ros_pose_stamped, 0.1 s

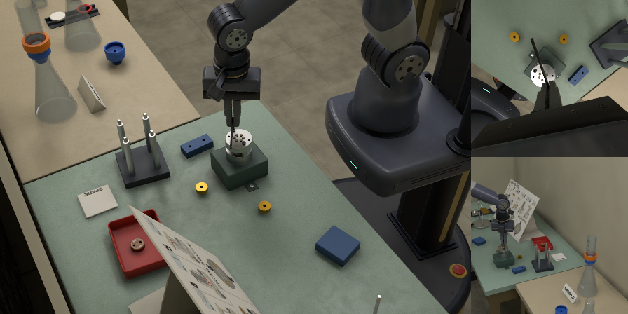R 423 -8 144, 0 0 -100, 91 -41 0, 3. Base. Camera 741 886 1009, -24 -66 -72, -93 36 -2
pose: {position: {x: 0.4234, y: -0.0084, z: 0.1437}, orientation: {x: -0.838, y: -0.545, z: -0.001, w: 0.001}}
gripper: {position: 0.0035}
base: {forward: 0.0000, left: 0.0000, turn_left: 0.000}

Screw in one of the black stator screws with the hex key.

pose: {position: {x: 0.4209, y: -0.0081, z: 0.1433}, orientation: {x: -0.682, y: -0.732, z: 0.000, w: 0.002}}
gripper: {position: 0.0000}
